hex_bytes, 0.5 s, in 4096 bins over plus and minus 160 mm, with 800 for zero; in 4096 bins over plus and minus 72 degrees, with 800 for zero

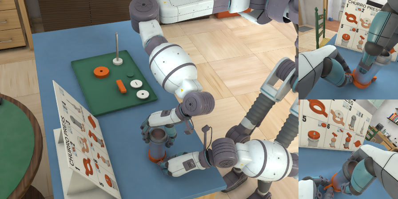R 59 969 840, -5 100 1, -94 -5 35, 59, tips 21 18 153, 34 97 155, 9 97 155. L 85 1046 794, -45 70 55, 77 0 64, 0, tips 22 -47 153, 25 -70 155, 8 -56 78. Base. Camera 1065, 2 67 74, 100 -3 0

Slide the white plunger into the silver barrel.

80F81759380080080042B8007798017FF888801801899801800800800800800800FFF800800800800800800800800800800800800
